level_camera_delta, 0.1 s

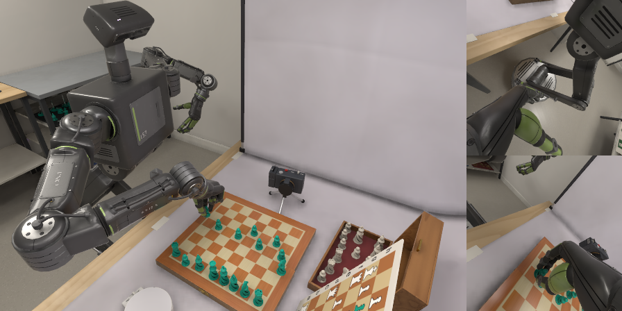R -91 615 651, 1 100 0, 37 0 93, 8, tips 15 34 124, 24 57 126, 6 58 126, -9 41 58, -21 41 53. L -265 598 1235, -87 48 10, -24 -60 76, 96, tips 15 12 123, 21 -106 124, 4 -106 125, -13 -107 122, -28 -104 102. Base. Camera 1453, -1 55 84, 100 1 0

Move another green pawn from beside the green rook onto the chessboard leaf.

R506513506500497500492t501509498i499496499m500496498r499501499l500500500 L500500500 B500500500
